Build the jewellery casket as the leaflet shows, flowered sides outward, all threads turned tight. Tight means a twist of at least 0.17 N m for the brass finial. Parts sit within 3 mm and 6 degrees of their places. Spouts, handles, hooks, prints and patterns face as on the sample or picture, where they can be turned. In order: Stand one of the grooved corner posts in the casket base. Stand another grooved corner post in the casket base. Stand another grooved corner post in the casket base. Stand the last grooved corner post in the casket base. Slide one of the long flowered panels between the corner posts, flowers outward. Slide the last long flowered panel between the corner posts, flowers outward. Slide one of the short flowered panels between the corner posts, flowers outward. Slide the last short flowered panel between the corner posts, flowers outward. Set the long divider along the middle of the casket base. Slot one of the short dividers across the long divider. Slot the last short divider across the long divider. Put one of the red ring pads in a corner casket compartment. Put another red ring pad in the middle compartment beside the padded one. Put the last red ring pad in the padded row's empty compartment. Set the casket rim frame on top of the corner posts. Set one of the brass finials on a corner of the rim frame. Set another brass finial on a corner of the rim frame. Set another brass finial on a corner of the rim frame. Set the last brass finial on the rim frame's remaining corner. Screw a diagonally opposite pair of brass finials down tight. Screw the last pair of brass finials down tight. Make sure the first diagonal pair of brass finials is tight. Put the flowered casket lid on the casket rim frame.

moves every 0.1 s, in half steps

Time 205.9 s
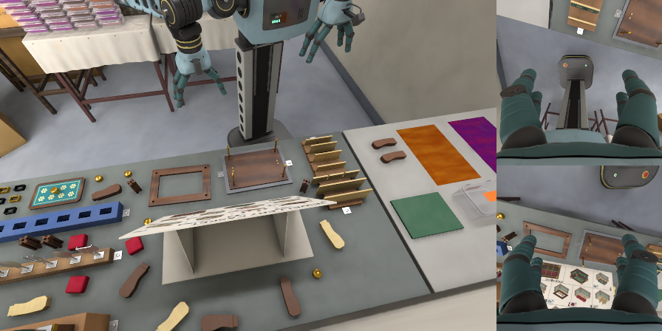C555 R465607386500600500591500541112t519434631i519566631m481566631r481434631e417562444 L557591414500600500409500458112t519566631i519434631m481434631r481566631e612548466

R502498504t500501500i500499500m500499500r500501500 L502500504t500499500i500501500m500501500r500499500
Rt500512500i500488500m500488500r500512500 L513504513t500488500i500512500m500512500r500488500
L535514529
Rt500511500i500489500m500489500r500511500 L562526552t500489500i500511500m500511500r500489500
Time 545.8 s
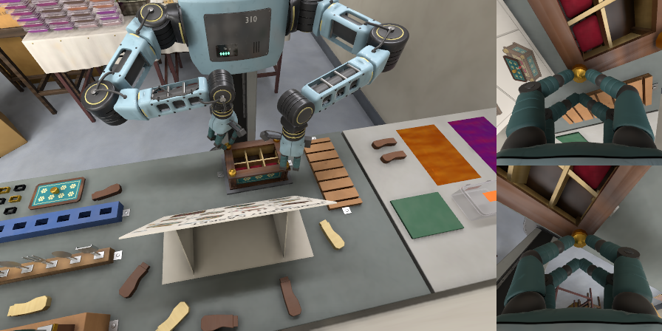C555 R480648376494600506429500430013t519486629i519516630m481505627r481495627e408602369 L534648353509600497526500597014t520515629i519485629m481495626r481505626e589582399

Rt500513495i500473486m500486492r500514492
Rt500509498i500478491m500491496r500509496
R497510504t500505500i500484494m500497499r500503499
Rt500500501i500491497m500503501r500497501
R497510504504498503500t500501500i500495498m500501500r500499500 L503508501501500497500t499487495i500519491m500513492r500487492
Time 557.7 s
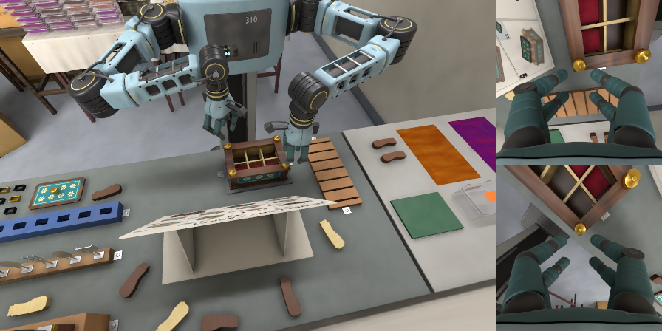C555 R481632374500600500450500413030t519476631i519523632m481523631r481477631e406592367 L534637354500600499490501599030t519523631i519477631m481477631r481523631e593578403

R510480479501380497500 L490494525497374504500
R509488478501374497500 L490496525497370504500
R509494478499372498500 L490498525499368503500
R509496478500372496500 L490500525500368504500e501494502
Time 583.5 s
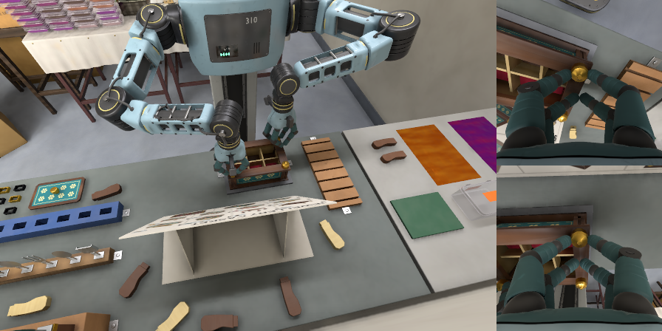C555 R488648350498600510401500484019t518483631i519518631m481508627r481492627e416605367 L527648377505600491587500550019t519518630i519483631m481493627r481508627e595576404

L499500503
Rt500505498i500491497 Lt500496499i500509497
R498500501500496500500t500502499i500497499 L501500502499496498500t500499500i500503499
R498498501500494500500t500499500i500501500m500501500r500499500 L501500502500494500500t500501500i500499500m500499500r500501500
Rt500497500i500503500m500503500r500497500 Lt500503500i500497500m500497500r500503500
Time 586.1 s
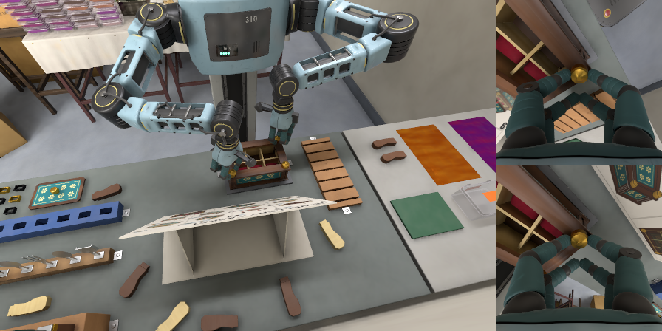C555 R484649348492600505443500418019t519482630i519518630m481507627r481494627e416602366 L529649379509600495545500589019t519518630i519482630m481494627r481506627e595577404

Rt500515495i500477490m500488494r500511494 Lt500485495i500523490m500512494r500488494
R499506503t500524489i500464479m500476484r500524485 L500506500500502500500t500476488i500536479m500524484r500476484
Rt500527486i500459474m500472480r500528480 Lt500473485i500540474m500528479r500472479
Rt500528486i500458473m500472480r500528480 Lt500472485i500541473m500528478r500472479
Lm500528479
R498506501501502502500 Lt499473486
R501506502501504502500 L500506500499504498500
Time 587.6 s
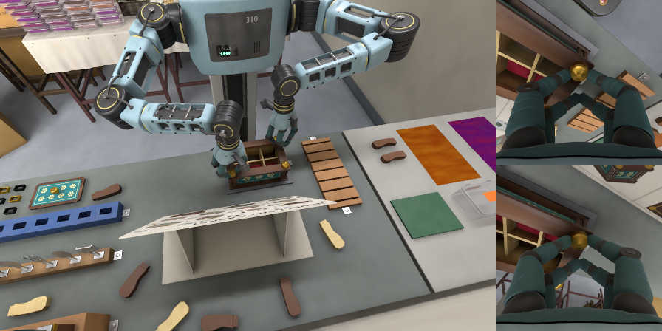C555 R486649349495600507417500445017t518484630i519517630m481505627r481496626e416604367 L529649377506599492574501567017t519516629i519483630m481495626r481505626e595577404

hold
L493504508502510499500
hold
hold
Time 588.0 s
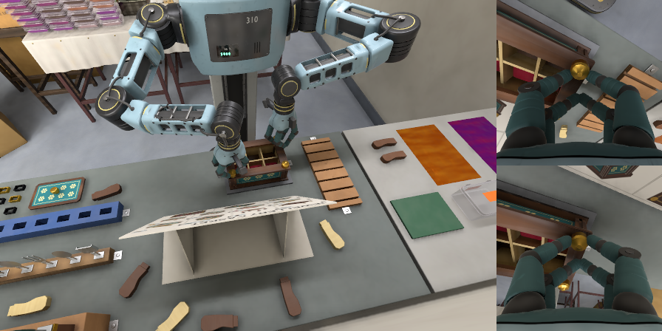C555 R487649349495600508412500452017t518484630i519517630m481505627r481496626e416604367 L528649376505599491580501560015t518516629i519484630m481495626r481505626e596577404

hold
R495500507502498499500t500515494i500477489m500485491r500515491 L494498510502498499500t501486494i500522489m500515491r500485491
R495494507502496499500t500501500i500501500m500501500r500499500 L493492513502496499500t501500500i500501500m500499500r500501500
Rt500498500i500502500m500502500r500498500 Lt500502500i500498500m500498500r500502500
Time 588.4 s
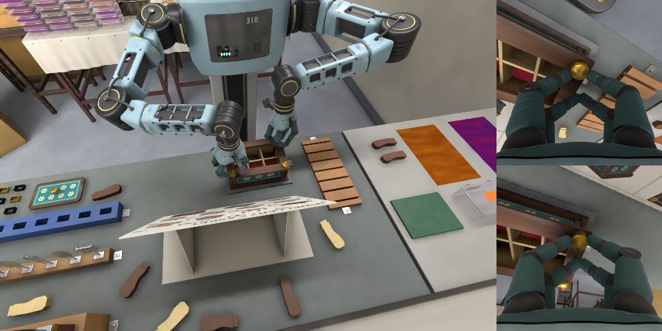C555 R486649349495600508413500450019t518483630i519518630m481506627r481495627e416604367 L528649376505599491579501561017t518517629i519484630m481495627r481506627e596577405

Rt500496500i500503500m500504500r500496500 Lt500504500i500496500m500496500r500504500
Rt500496500i500503500m500503500r500496500 Lt500503500i500497500m500497500r500503500
Rr500497500 Lt500502500
Rt500499500i500501500m500508502r500491502 Lm500493501r500507501
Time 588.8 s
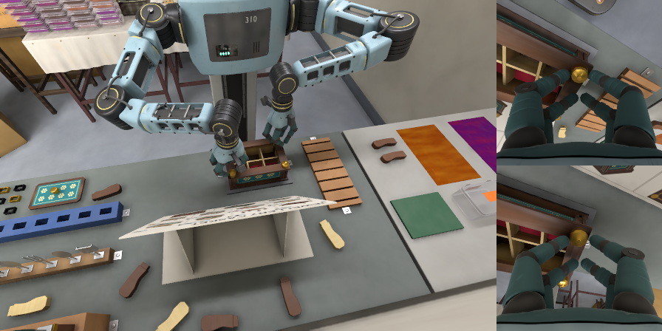C555 R486648350496600509413500450027t518479630i519522630m481510627r481491627e416604367 L527648378506599492579501561025t518521630i519480630m481491627r481510627e595577404

Rt500499500i500501500m500510503r500489503 Lt500501501i500498500m500490503r500510503
R501498502t501499501m500510503r500489504 Lt500502501m500489503r500510503
R499498503498496501500m500508502r500492503 L499498503499494498500i500498501m500491503r500508503
R496498502498482501500t500499501i500501501 L503498505500474500500t501501501r500505502
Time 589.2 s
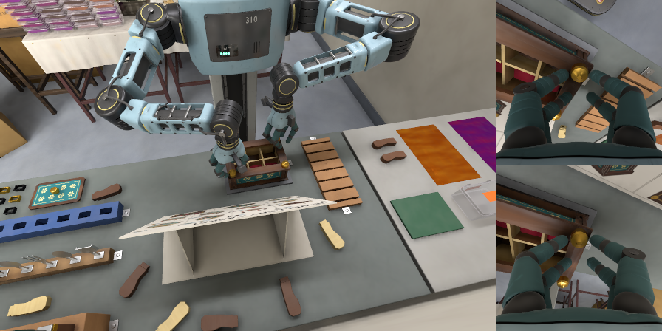C555 R486648350495600509413500450029t519477631i519522630m481520630r481480630e416604367 L527648377506599492579500562028t518522631i519478631m481480630r481520630e595577404

R495498498500464500500t500499500m500503501 L505498506500448500500r500504501
R494498496500452500500r500498500e500486496 L507500510500430500500i500499500m500498500e496498497
R494500496500450500500t500505500i500495500m500496501r500505500 L507500510500426500500t500495500i500505500m500504500r500496500
R495500498500464500500t500505500r500505500 L504500509500448500500r500496500
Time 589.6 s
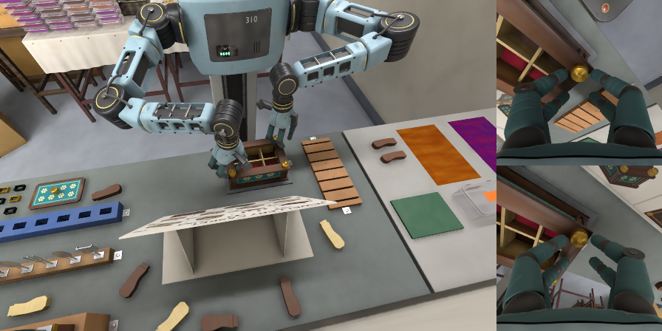C555 R485648349493600507428500431029t518478631i519523631m481522631r481478631e416602366 L528648379508599494553500585028t519522631i519478631m481478631r481522631e595577404

Rt500505500i500494500m500495500r500505500 L501500506t500494500i500505500r500496500
Rt500501499i500498499m500497499r500502499 Lt500499500i500502500m500501500
R501502502t500504499i500493498m500494498r500506498 Lt500496499i500505498m500504499r500496499
Rt500507498i500488496m500489496r500510497 L498502501t500493497i500511496m500508497r500492497
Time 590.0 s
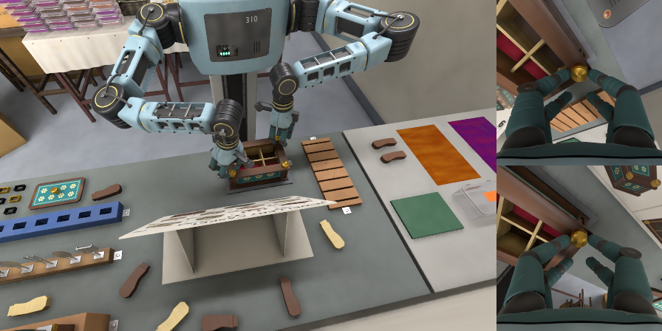C555 R485648349493600507434500425022t518481631i519519631m481517631r481483630e416602366 L529648379509600495543500590022t519519631i519481631m481482631r481518631e595577404

R501504502t500508497i500487495m500489496r500511496 L498506501t500491497i500514495m500511496r500489496
R499506503500502500500t500509497i500486495m500491497r500509497
R499508503 L498508501t500492497i500512496
Rt500508498
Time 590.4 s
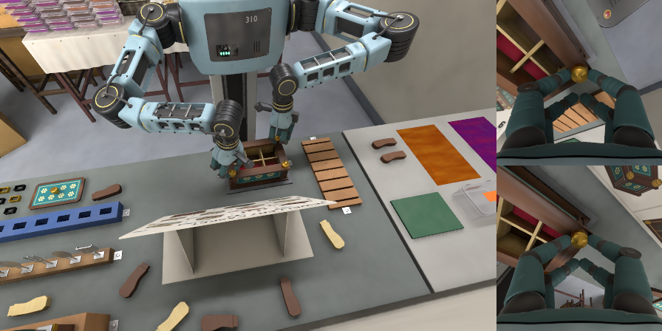C555 R485649349493600506433500426019t518483630i519518631m481507627r481493627e416602366 L529649379509600495543501590020t518518631i519482631m481492627r481508627e595577404

hold
hold
R498506501t500515494i500475489m500488494r500512494 L501506502t500485494i500522490m500510495r500490495
R499508503t500524488i500463478m500476484r500524484 Lt500476488i500535480m500523486r500477486
Rt500528485i500458472m500471479r500528479 Lt500472485i500540474m500526481r500474481
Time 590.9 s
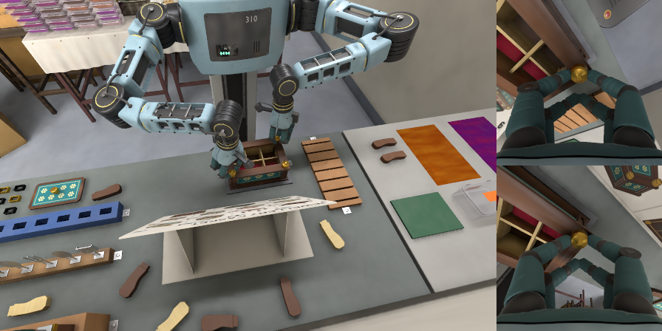C555 R485649349493600506433500426018t518483630i519518630m481505627r481495627e416602366 L529649379508600495543501590018t518517630i519483630m481495626r481505626e595577404

Rt500528485m500472479r500528479 L498506501499502498500t500472485i500541473m500526481r500474481
R498506501501502502500 L498506501
Rt500527486
R499506503501504502500 L498506501502504499500
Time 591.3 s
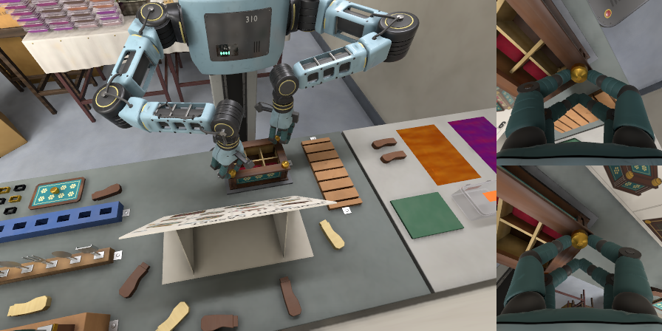C555 R485649349493600506432499426017t518484630i519518630m481505627r481495627e416602366 L529649379509599495544501590018t518517629i519483630m481495626r481505626e595577404

R499506503503506501500 L498506501502508499500
R499506503503516501500 L497506499502518499500
R502506504502528499500 L495506498499528498500
R503506505502540499500 L494506496499540498500
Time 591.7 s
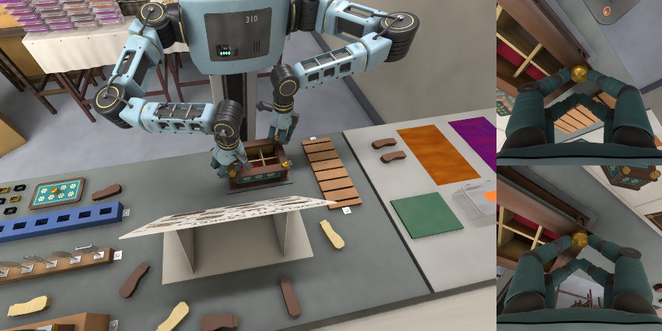C555 R485649349494600507425500434017t518484630i519518630m481505627r481495627e416603367 L529649379508600494553501585017t519517629i519483630m481495626r481505626e595577404

R504506507502548499500 L494506496499550498500
R505506506503554501500 L493506495501554497500
R505506506503554501500 L492506497502554499500
R504504504501540502500 L491506500502540499500
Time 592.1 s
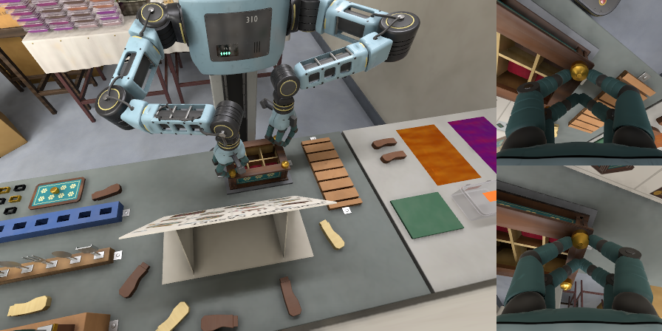C555 R487649350496600509409500458017t517485629i519518631m481505627r481495627e416605367 L528649377506599492575501566017t519516629i519483630m481495626r481505626e595577404

R501504502
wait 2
Rt502525487i499457471
hold
R496500502t501513495i499475489m500485491r500515491 L494502510502502499500t500486495i500523490m500514492r500486492
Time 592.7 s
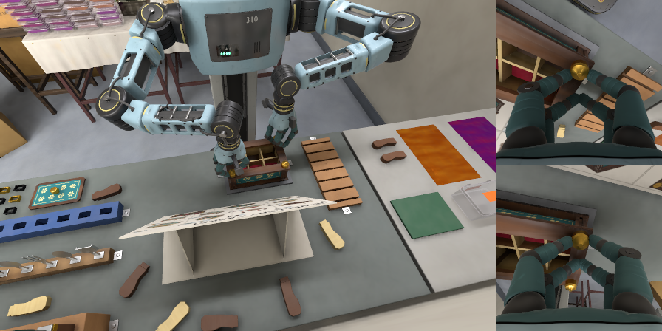C555 R487649350496600509407500463017t517485629i519518631m481505627r481495627e416605367 L528649376506599491578501562017t519516629i519484630m481495626r481505626e595577404

R496494502500498500500t499500500i500501500m500500499r500500499 L492496511502498499500t500501500i500501500m500501500r500501500
R495492503500496500500t500498500i500502500m500502500r500498500 L492492511t500502500i500498500m500498500r500502500
R495492503t500496500i500504500m500504500r500496500 Lt500504500i500496500m500496500r500504500
Ri500503499r500496500
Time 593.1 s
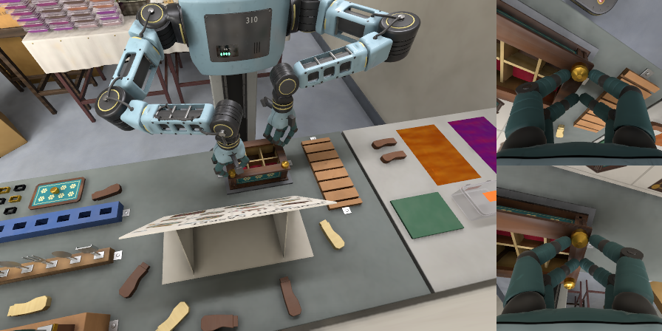C555 R486648350496600509408500461024t517481629i519522631m481508627r481492627e416605367 L527648377506599492577501563024t519520630i519480630m481492626r481508626e595576404

Rt500498500i500502500m500503500
Rm500507501r500494501 Li500499500m500494501r500506501
Rt501499501m500510503r500491503 Lt500501501i500498500m500490503r500509503
R497500499500478500500t501498501m500510503r500490503 L503500505500474500500t500502501m500489504r500511504
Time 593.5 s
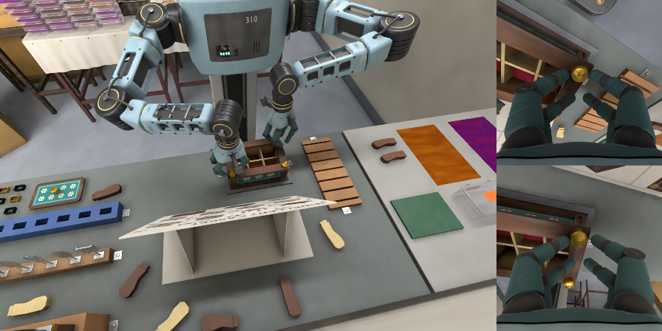C555 R486648350496600509408500461028t518479630i519523631m481516629r481485628e416605367 L527648377506599492577500563027t519522630i519478630m481485628r481515628e595576404

R492498497500438500500t501498501m500508503r500491503e497484495 L507500510500430500500m500491503r500509503
R489498496500424500500t501503501i500495500m500499502r500500502 L508500512500414500500t500497501i500503501m500500503r500500503
R492500497500444500500m500498501 L506500508500438500500r500498502
Ri500495500m500496501 Lt500496501i500504501m500503501r500497501
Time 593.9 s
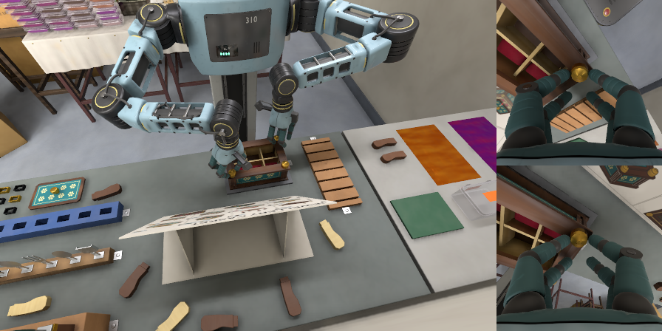C555 R485648349493600507427500431023t519481631i519520631m481518631r481482631e416602366 L528648379509600495547500588024t519520631i519480631m481482631r481518631e595577404

Rt500501500i500498500m500499500r500501500 L500500504t500499500i500501500m500501500r500499500
R501502502t500503499i500494498m500494498r500505498 L499502503t500496498i500505498m500505498r500495498
R501504502t500507497i500489496m500490496r500510496 L499504503t500493497i500510496m500510496r500490496
R501506502t500508497i500488495m500489495r500511496 L499506503t500492497i500513495m500512495r500488495
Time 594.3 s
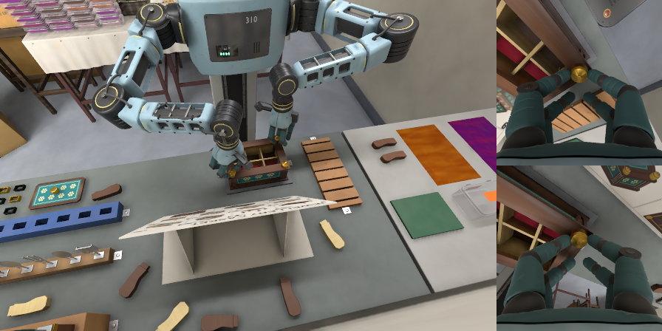C555 R485649349493600507428500430020t519482630i519518631m481511629r481488629e416602366 L528649379509600495545500589020t519518630i519482631m481488629r481512629e595577404

R499508503t500508498i500487496m500491497r500509497 L499506503
R499508503500502500500t500508498i500487496 L499506503500502500500t500492498i500513496m500506498r500494498
Lm500503499
hold
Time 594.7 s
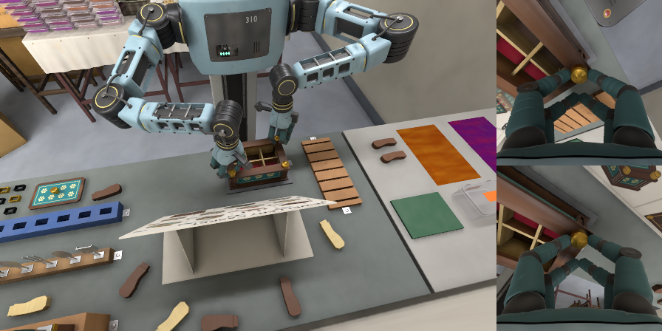C555 R485649349494600507428500431019t519482630i519518631m481506627r481493627e415602366 L528649379508600495546501589020t519518630i519482631m481493627r481507627e595578404

hold
Rt500515495i500476490m500488494r500512494 L500506500t500485495i500524490m500512494r500488494
Rt500524488i500464479m500476484r500524484 Lt500476489i500536479m500524484r500476484
Rt500528485i500459473m500472479r500529479 Lt500472485i500541473m500529479r500471479
Rt500528485i500458473m500472479r500529479 Lt500472485i500541473m500529479r500471479
R498506501i500458472m500472479
R498506501501502502500 L500506500499502498500
R498506501501504502500 L500506500499504498500
R499506503501506502500 L500506500499508498500
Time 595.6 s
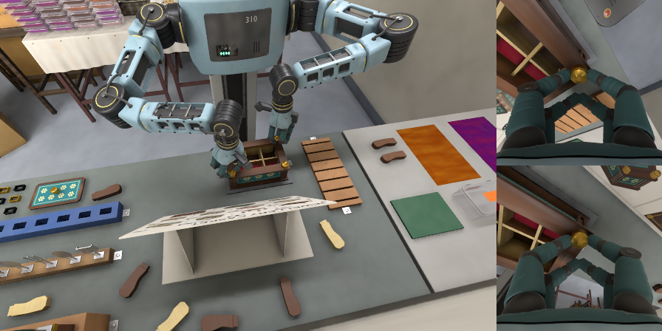C555 R485649349494600506427500432017t519484630i519518630m481505627r481495627e416603366 L528649379508600495547501588018t519516630i519483630m481495627r481505627e595578404

R501506502503516501500 L499506498502518499500
R502506504503528501500 L498506496502528499500e496494497
R503506505503542501500 L497506495500540500500
R505506506502550499500 L496506496499550498500
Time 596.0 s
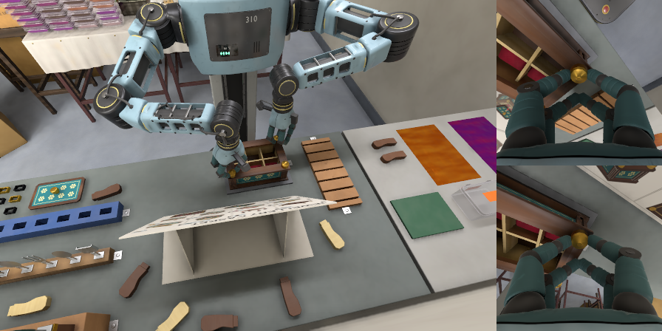C555 R486649349494600507419500442017t518484630i519517630m481505627r481495627e416603367 L528649378507600494558501581018t520516630i519482630m481495627r481505627e595577404

R505506506502554499500 L492506497499554498500
R504504504500554500500 L490506498499554498500
R503504501501540502500 L489506501502542499500
Rt502525488
